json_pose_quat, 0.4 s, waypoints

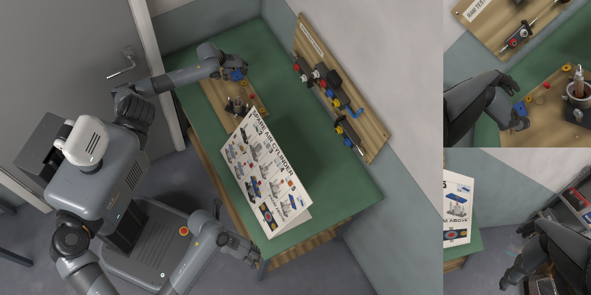R 505 1 296, 0 0 -100, 100 0 0, 96, tips 17 -13 122, 29 106 124, 6 107 125, -18 107 121. L 180 701 104, 0 0 -100, -68 -74 0, 62, tips 17 -7 124, 27 -86 124, 6 -86 125, -13 -41 66. Camera 621 -265 1745, -20 35 -91, 91 41 -4
{"right": {"position": [0.505, 0.001, 0.296], "rotation": [0.000, -0.707, -0.707, 0.000], "gripper": 0.096, "thumb": [0.017, -0.013, 0.122], "index": [0.029, 0.106, 0.124], "middle": [0.006, 0.107, 0.125], "ring": [-0.018, 0.107, 0.121]}, "left": {"position": [0.180, 0.701, 0.104], "rotation": [0.001, -0.932, 0.363, 0.001], "gripper": 0.062, "thumb": [0.017, -0.007, 0.124], "index": [0.027, -0.086, 0.124], "middle": [0.006, -0.086, 0.125], "ring": [-0.013, -0.041, 0.066]}}

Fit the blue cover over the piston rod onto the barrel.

{"left": {"position": [0.141, 0.769, 0.068], "rotation": [0.006, -0.926, 0.377, 0.001], "gripper": 0.063, "ring": [-0.013, -0.041, 0.067]}}
